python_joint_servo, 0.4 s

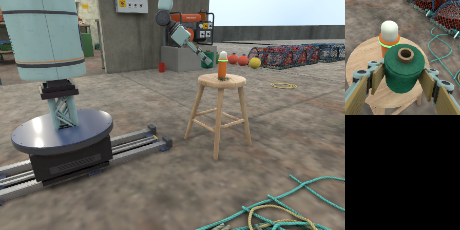R joints 5 67 124 -149 59 7, 789 -218 565, 57 -49 -66, -64 -77 1, 70. Torso joints 20. Camera -74 -1212 740, 49 79 -37, 85 -53 -1
arm.servo_j([0.092, 1.176, 2.165, -2.607, 1.021, 0.121])
arm.gripper.move(0.070)
torso.move(0.020)

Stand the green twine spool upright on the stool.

arm.servo_j([0.071, 1.220, 2.095, -2.644, 1.006, 0.108])
arm.gripper.move(0.060)
